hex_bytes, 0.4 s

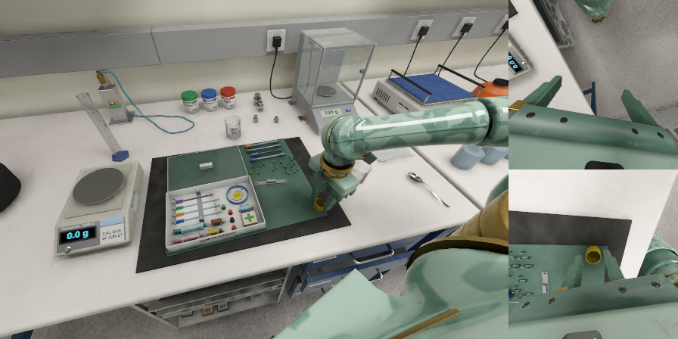R 177 462 323, 0 100 0, 50 0 -87, 37. L -462 270 -67, 1 100 0, -38 0 -92, 110. Base. Camera 508, 0 73 68, 100 0 0

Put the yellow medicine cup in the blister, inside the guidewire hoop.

7FD7FE879800800800AA7800800800800800800000800800800
